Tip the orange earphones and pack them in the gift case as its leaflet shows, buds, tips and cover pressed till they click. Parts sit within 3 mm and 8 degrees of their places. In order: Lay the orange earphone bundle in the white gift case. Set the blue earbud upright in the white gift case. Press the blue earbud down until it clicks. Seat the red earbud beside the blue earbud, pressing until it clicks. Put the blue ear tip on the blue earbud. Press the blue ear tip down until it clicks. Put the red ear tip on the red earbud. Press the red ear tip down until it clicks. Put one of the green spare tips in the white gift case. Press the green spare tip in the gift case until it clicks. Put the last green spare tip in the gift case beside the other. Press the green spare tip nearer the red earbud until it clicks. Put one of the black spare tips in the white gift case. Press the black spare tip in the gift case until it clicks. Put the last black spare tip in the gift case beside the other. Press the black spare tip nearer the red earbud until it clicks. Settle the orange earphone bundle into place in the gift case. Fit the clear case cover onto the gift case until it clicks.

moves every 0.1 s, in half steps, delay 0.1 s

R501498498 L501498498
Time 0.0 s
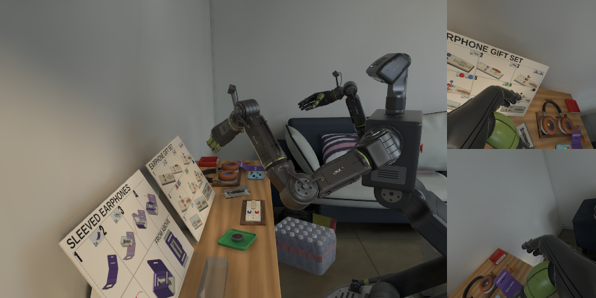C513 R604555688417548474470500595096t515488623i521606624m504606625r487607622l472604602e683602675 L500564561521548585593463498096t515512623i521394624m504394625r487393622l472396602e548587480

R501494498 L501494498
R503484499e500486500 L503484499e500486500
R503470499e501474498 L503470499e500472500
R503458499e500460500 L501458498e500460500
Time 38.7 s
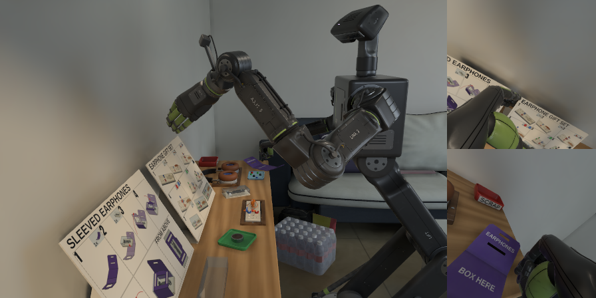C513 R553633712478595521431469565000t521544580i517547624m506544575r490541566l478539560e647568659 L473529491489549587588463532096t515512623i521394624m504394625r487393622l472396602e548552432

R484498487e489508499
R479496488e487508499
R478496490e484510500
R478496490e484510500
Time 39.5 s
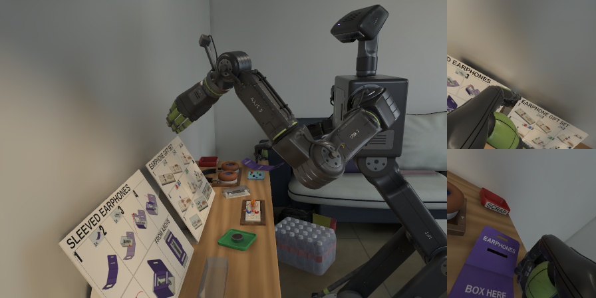C513 R544634708478595521431469565000t521544580i517547624m506544575r490541566l478539560e640572659 L473529491489549587588463532096t515512623i521394624m504394625r487393622l472396602e548553432

R479498488e483510498
R480498487e485510499
R480498487e486512497
R480496487e484512496
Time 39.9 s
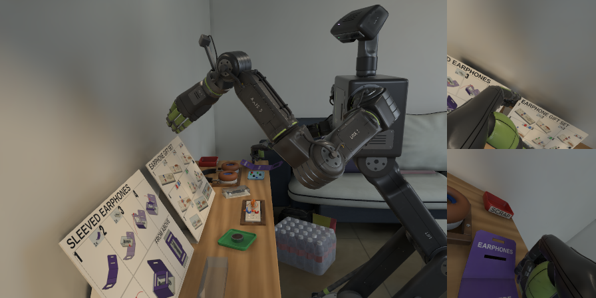C513 R539634705478595521431469565000t521544580i517547624m506544575r490541566l478539560e637575658 L473529491489549587587463532096t515512623i521394624m504394625r487393622l472396602e548553432

R480496487e484510496
R482498488e484510496
R489498492e490506497
Re496502500
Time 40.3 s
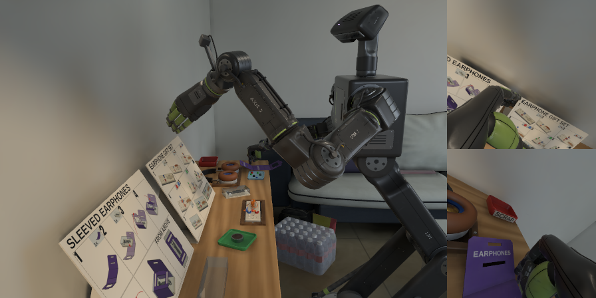C513 R534634703478595521431469565000t521544580i517547624m506544575r490541566l478539560e634577658 L473529491489548587588463532096t515512623i521394624m504394625r487393622l472396602e548552432

hold
hold
hold
hold
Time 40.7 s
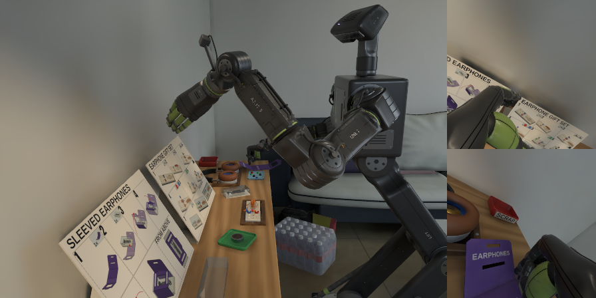C513 R534634703478595521431469565000t521544580i517547624m506544575r490541566l478539560e634577658 L473529491489548587588463532096t515512623i521394624m504394625r487393622l472396602e548552432

hold
hold
Lm500501500
Li498500500m500515500r500508501l500501501
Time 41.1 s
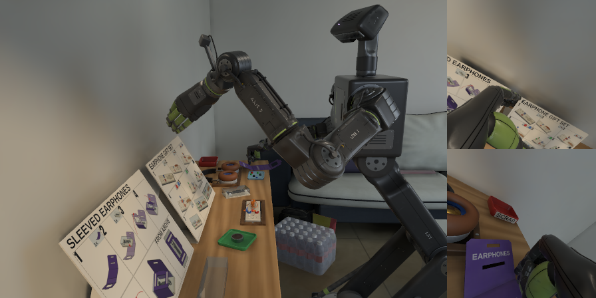C513 R534634703478595521431469565000t521544580i517547624m506544575r490541566l478539560e634577658 L473529491489549587588463532096t515512623i521394624m504394625r487393622l472396602e548552432

Li496500500m500547485r500538496l502520507
Li495500500m501554465r502562471l505552498
Lm502540454r502552451l507561471
Li498500500m502516466r503524452l505539452
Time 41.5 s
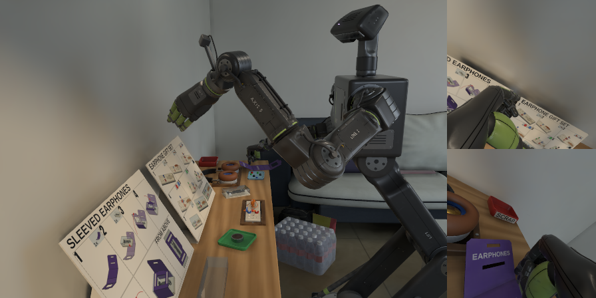C513 R534634703478595521431469565000t521544580i517547624m506544575r490541566l478539560e634577658 L473529491489548587588463532075t515512623i517395624m505448599r488448604l475437606e548552432

Lr501504474l502512465
Lm501501495l500500484
Lr500500498
R503494504 L506510506500508504500t500489501i500511501m500500499r500500499l500499497
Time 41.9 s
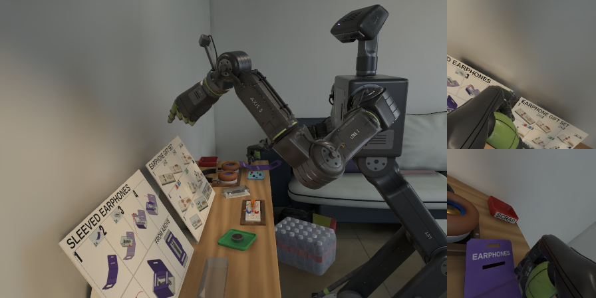C513 R534634703478595521431469565000t521544580i517547624m506544575r490541566l478539560e634577658 L473529491489549587588463532071t515512623i515395624m506456575r490460567l478462562e548552432

R503490511 L514532519499522511500
R504478514 L522550530497532514500t500487500i500513499
R503458511 L523554533497536514500t500490496i500513488
R503446506 L523554533497536514500t500488490i500515483
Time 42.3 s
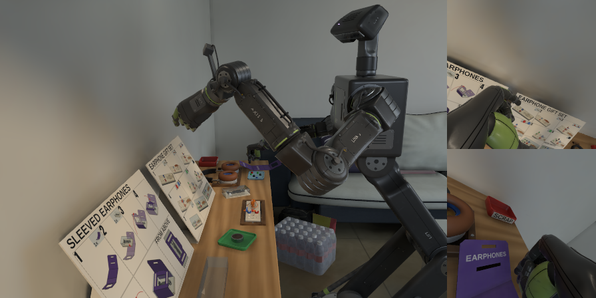C513 R535630705478595521431469565000t521544580i517547624m506544575r490541566l478539560e635573660 L476537495500549587594471516050t515498624i515410624m506456574r490460566l478461560e551559432

R502448501 L523554533497534514500t501488484i501511486
R501446494 L523552533498534517500t501490487i502510494
R500436484503494499500e511454522 L523552533498536517500t501489492i502510499
R497438464506484497500e515446522 L523554533497536514500t501490497i501508500
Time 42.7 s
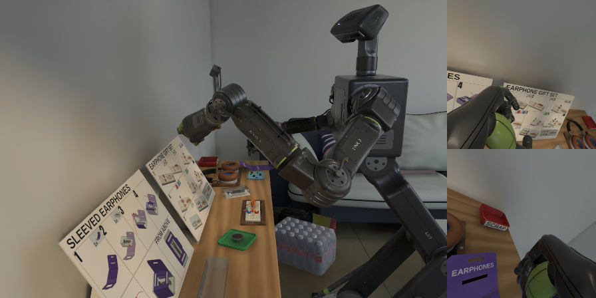C513 R535619705477595521431469565000t521544580i517547624m506544575r490541566l478539560e637565664 L482549503517552584598482491026t517483608i517427608m506456574r490460566l478461560e553567435

R493450442509474496500 L523554533497536514500t501489499i500505500
R490460426510466494500 L523554533497534514500t500499500i500502499
R491464422510464494500 L522552535498534517500t500498498i501507497m500500498r500500498l501500498
R492466423512464495500 L522552535498536517500t500500499i500502500m499500500r500499500l501500500
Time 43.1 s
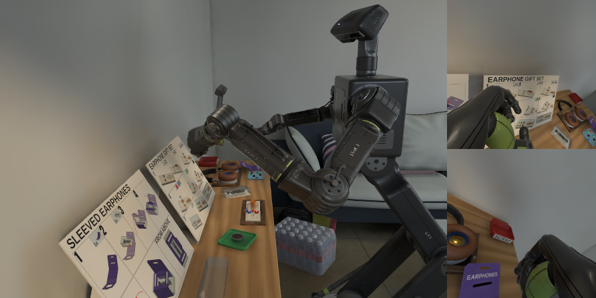C513 R533609692476594523418468547000t521544580i517547624m506544575r490541566l478539560e640556667 L487561510533557576594492466014t517474607i518434607m506456574r490460566l478461560e553573440

R492470423512464495500 L525552534497536514500t500497500m500500501r500500501
R491476422510464494500 L525552534497534514500t500498500i500502500m500500501r500500501
R491484422507464495500 L524552536496534516500t501491497i502509496m500500497r500500497l500500498
R492490423506462494500 L524554536496536516500t500499500i500499500m500500501r499500500l500500499
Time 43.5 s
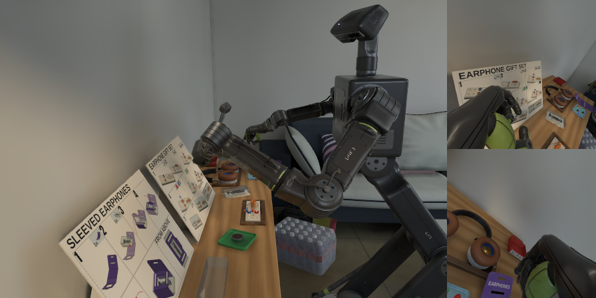C513 R531603676474593524407469521000t521544580i517547624m506544575r490541566l478539560e640549669 L492573518544562564582502442009t517471606i518438607m506456574r490460566l479461560e552578446

R492494423506462494500e481456514 L525552534496536516500m500500501r500500501l500500501
R491498422505462496500 L525552534499534515500l500500501
R491500422505464496500 L526552535499534515500
R491498422505464496500 L526552535496536516500
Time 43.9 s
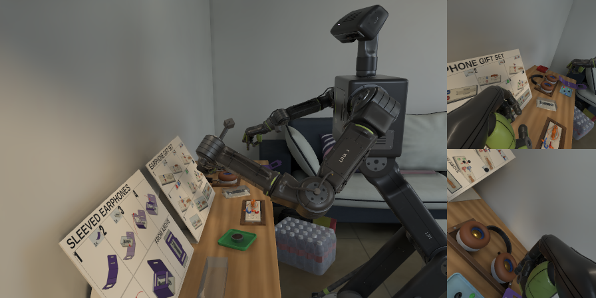C513 R528603659471594520404472493000t521544580i517547624m506544575r490541566l478539560e635540672 L498585525552569550563509423009t517470606i518436607m506457574r490460566l479461560e550581453

R491496420506462494500 L524550536496536516500
R491498420506462494500 L524550536497534514500
R491500417503462495500 L525552534499534515500
R491500413502462496500 L526554535498534517500
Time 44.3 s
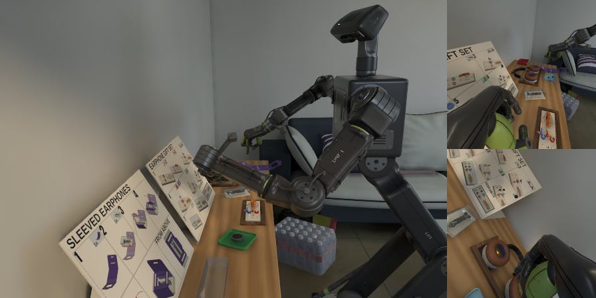C513 R526603643470594516409477465000t521544580i517547624m506544575r490541566l478539560e620524673 L503597533555576534539512409009t517471606i518435607m506457574r490460566l479461560e547583461

R491498413504462497500 L528552536496536516500
R493498414505462498500 L528550536496536516500
R492500416505462498500 L526550535498534517500
R494500433503472499500 L526552535498534517500
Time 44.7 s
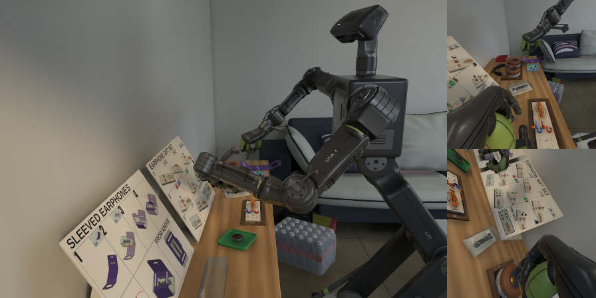C513 R523603624468594510422480440000t521544580i517547624m506544575r490541566l478539560e605518671 L508609540553583517511513402009t517471606i518435607m506457574r490460566l479461560e545584469

R499498465500486500500 L526552535497534514500
L528552536497534514500
R502496501 L528550536498536517500
L521544528498528512500
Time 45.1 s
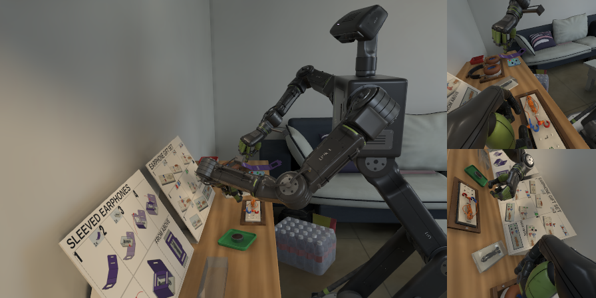C513 R523603618468594508428481433000t521544580i517547624m506544575r490541566l478539560e602518670 L514621548546589503484511402009t517471606i518435607m506457574r490460566l479461560e544584479

L509530512499512506500
L503514499
L502504496
hold
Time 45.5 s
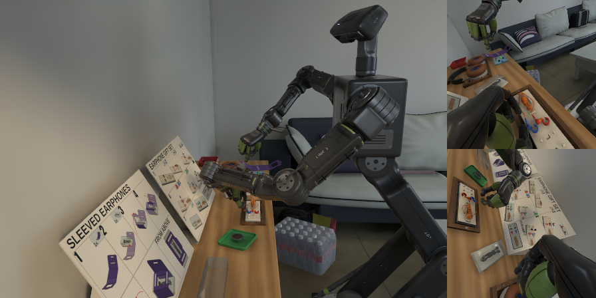C513 R522603618467594508428481433000t521544580i517547624m506544575r490541566l478539560e602518670 L515627550542591498475510404009t517471606i518435607m506457574r490460566l479461560e544585482

hold
hold
hold
hold
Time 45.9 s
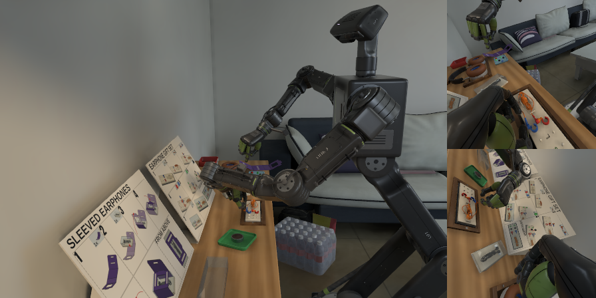C513 R522603618467594508428481433000t521544580i517547624m506544575r490541566l478539560e602518670 L515627550542591498475510404009t517471606i518435607m506457574r490460566l479461560e544585482

L502496496
hold
hold
L504498497
hold
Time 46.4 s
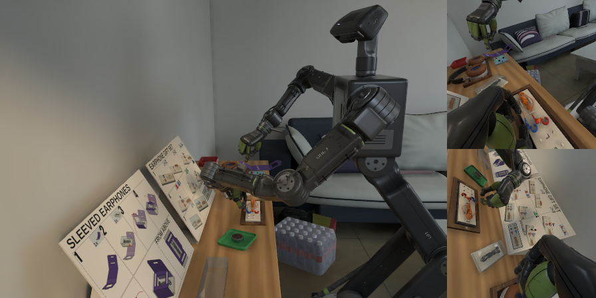C513 R522603618467594508428481433000t521544580i517547624m506544575r490541566l478539560e602518670 L516627550542591498475510404009t517471606i518435607m506457574r490460566l479461560e544585482

L501500498500502500500t500496500i500504500
L500516500500506500500t501496499i501504499m500500499r500500499l500500499
L501534503502510501500t500497500i500503500m500500501r499500500l501500500
L501536503t501496498i501505498m500500499r500500499l500500499
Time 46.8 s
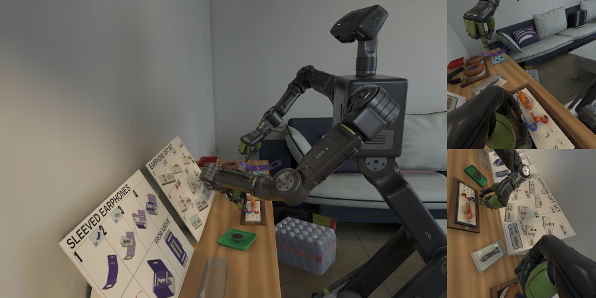C513 R522603618467594508428481433000t521544580i517547624m506544575r490541566l478539560e602518670 L516631551542591497471510405004t518467606i518439607m506457574r490460566l479461559e544585484

L500528500500504500500t500499501i500501501m500500501r500500501l500500501
L501516498t500497499i500504499m500500499r500500499l500500499
Lt500502501i500499501m500500501r500500501l500500501
Li500498501
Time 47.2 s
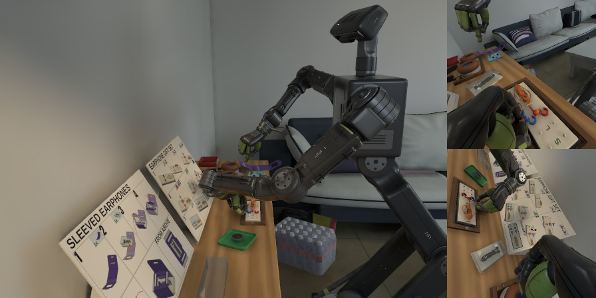C513 R522603618468594508428481433000t521544580i517547624m506544575r490541566l478539560e602518670 L515635551542591496469510405000t518465605i518442607m506457574r490460566l478461559e543585487

Lt500502501
hold
hold
Lt500495500i500505500
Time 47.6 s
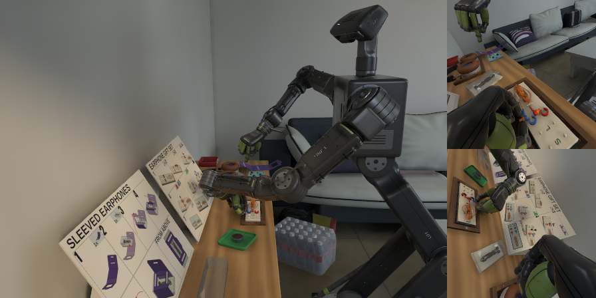C513 R522603618467594508428481433000t521544580i517547624m506544575r490541566l478539560e602518670 L515635551542591496469510405003t518467606i518439608m506457575r490460567l478461560e543585487

Lt500498499i500502499m500500499r500500499l501500499
Lt500496500i500504499m500499500l501500500
Lt500500499i500502499m500500499l500500499
Lt500499501i500502501m500500501
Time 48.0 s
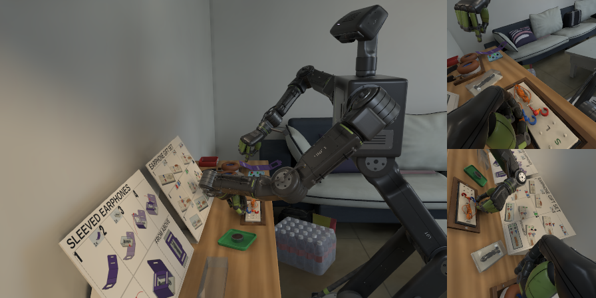C513 R522603618467594508428481433000t521544580i517547624m506544575r490541566l478539560e602518670 L515635551542591496469510405000t518463606i519443607m506456574r490460566l479461559e543585487

Lt500501500i500501500m499500500
Lt500498499i501504498m500500497r500500497l501500498
Li501504498
Lt500499499i500502499m500500497r500500497l501500497
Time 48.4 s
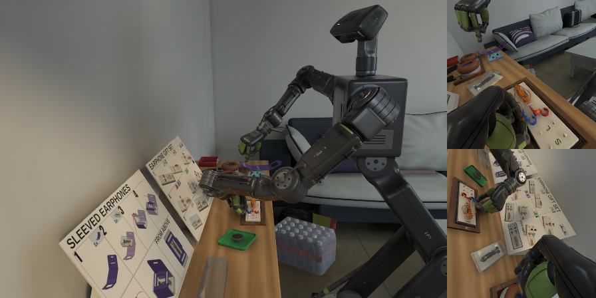C513 R522603618467594508428481433000t521544580i517547624m506544575r490541566l478539560e602518670 L515635551542591496469510405000t518463606i519445607m506457571r490460563l479461558e543585487

Li500501500m500500497r500499497
Ll500499498
hold
Lt500498500
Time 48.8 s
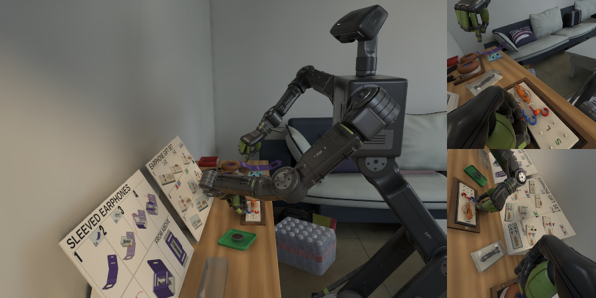C513 R522603618467594508428481433000t521544580i517547624m506544575r490541566l478539560e602518670 L515635551542591496469510405000t518463605i519445607m506456569r490459561l479460555e543585487

Lm500500499
L502488496501498507500i500502499
L502480496501496514500t500498499
L506480494500492525500
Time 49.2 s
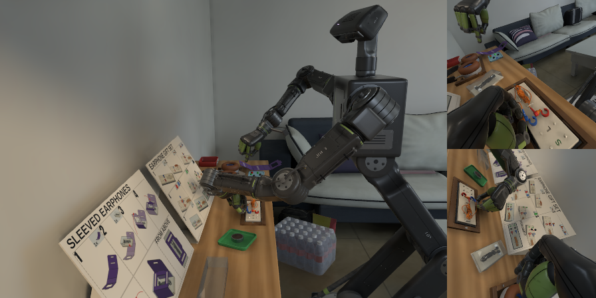C513 R522603618468594508428481433000t521544580i517547624m506544575r490541566l478539560e602518670 L515633551537593497470509405000t518463606i519445607m506456568r490459561l479460555e544586483

L507488495501490532500
L507490495500488537500
L507492495500488537500
L507492495500490537500
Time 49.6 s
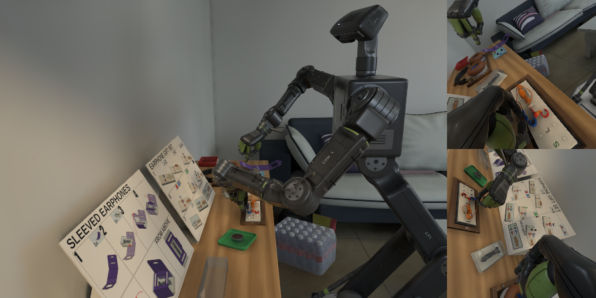C513 R522603618467594508428481433000t521544580i517547624m506544575r490541566l478539560e602518670 L516632550512599499477501403000t518463606i519445607m506456568r490459561l479460555e550590472

L507492495500490537500
L507492495502488538500m500500501
L507494495502488538500
L507494495500490537500i500501500
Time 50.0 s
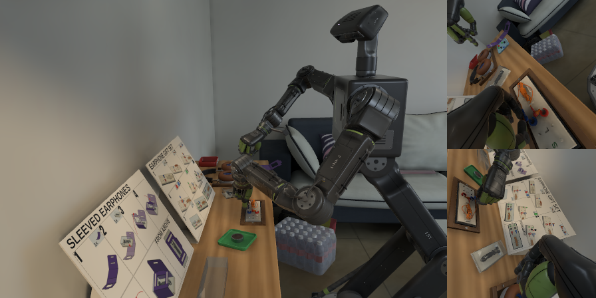C513 R522603618467594508428481433000t521544580i517547624m506544575r490541566l478539560e602518670 L516630549484599499486497401000t518463606i519445607m506457568r490459561l479460555e557593464

L506494497500490537500r500500501l500500501
L506494497500490537500
L508494498500490537500
L507494495500490537500t500499500m500500501
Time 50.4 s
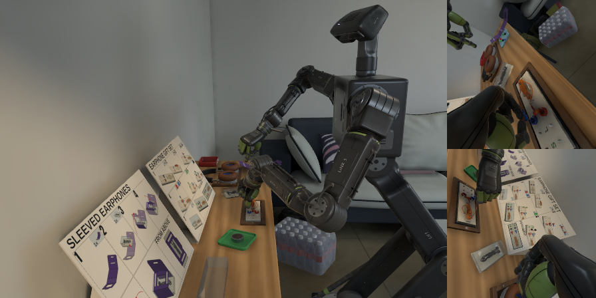C513 R522603618467594508428481433000t521544580i517547624m506544575r490541566l478539560e602518670 L516629549458591497495494400000t518462606i519445608m506457569r490459562l478460556e564596460

L506496494500488537500r500500501
L505496496500488537500m500500502l501501501
L505496498500490537500r500500501
L506496497499490538500t500500499m500500502r500500501l500501501
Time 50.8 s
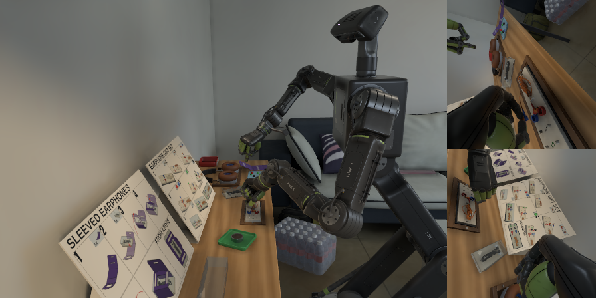C513 R522603618467594508428481433000t521544580i517547624m506544575r490541566l478539560e602518670 L516628548436576493505494400000t518462606i519445608m506457570r490459563l479461557e574601459

L506496497499488538500i500501500r500500501l500500501
L506496497499488538500r500500501
L505498496500490537500t500499500m500500501
L505502496500490534500
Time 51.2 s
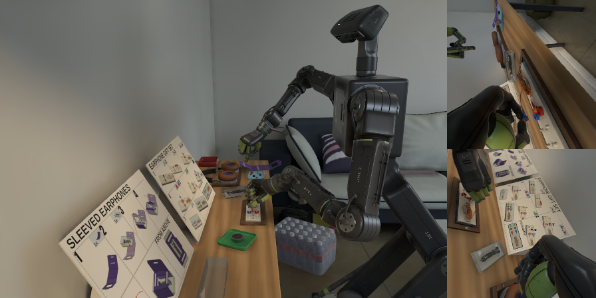C513 R522603618467594508428481433000t521544580i517547624m506544575r490541566l478539560e602518670 L516627548418556487514497401000t518463606i519445608m507457572r490459564l479461557e588605462

L507506495499492527500
L506502497500496516500
hold
Lr500500501l500500501
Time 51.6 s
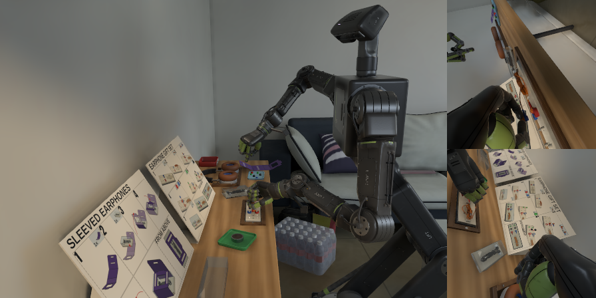C513 R523603618467594508428481433000t521544580i517547624m506544575r490541566l478539560e602518670 L517627547412545483518499402000t518463606i519445608m507457572r490459564l479461558e595607464

L501500498
hold
Lm500499501
L501498498497500501500
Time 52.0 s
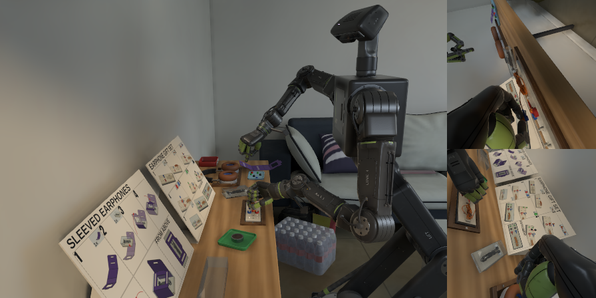C513 R522603618467594508428481433000t521544580i517547624m506544575r490541566l478539560e602518670 L517628547412545483518499402000t518463606i519445608m507457572r490459565l478461558e595607464

L500506500493500501500t500500501
L500512500491500500500
L499512497494500499500t500500499
L501510498t500499499i500499499
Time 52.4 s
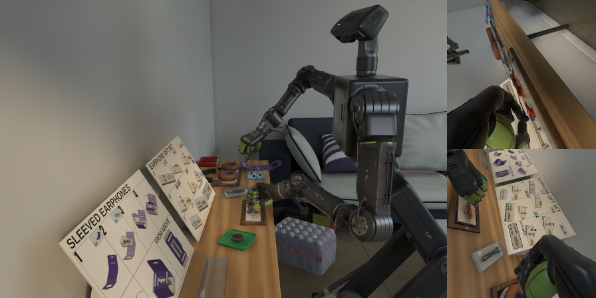C513 R522603618467594508428481433000t521544580i517547624m506544575r490541566l478539560e602518670 L517630547412544481518494402000t518463607i519446608m507456573r490459565l478461558e595607465

L503508499t500499500i500498500m500500502r500501501l500500501
L504506497
hold
hold
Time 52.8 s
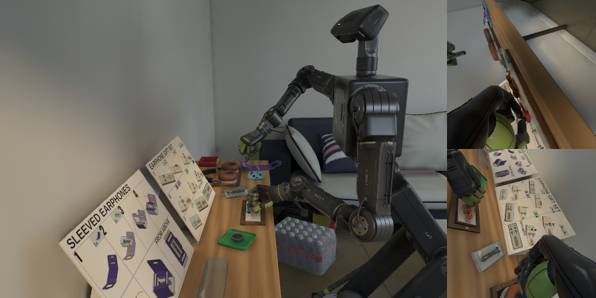C513 R522603618467594508428481433000t521544580i517547624m506544575r490541566l478539560e602518670 L517631547412544481518494402000t518462607i519444608m507456575r490460566l478461559e595607465

L501500498
hold
Li500501500
hold
L501502498
L501504498
L501508498t500499499
L501510498
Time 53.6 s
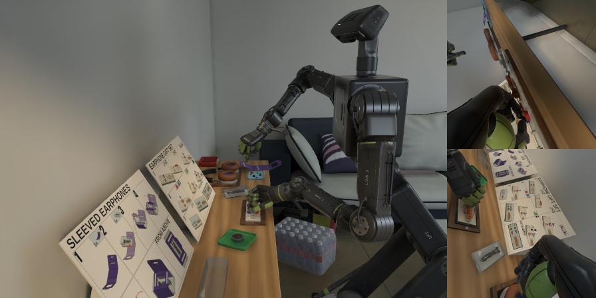C513 R523603618467594508428481433000t521544580i517547624m506544575r490541566l478539560e602518670 L517631548412544481518494402000t517463607i519444608m507456575r490460566l478461559e595607465

L502510496
hold
hold
hold
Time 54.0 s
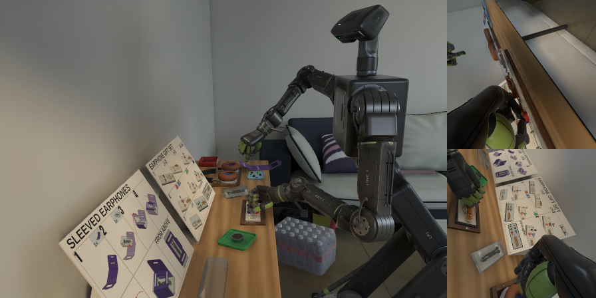C513 R523603618467594508428481433000t521544580i517547624m506544575r490541566l478539560e602518670 L517632547412544481518494402000t517463607i519444608m507456575r490460566l478461559e595607465

L501502498t501504499i499495500
L501498498i499494499
L501496498i499493500
L501494498
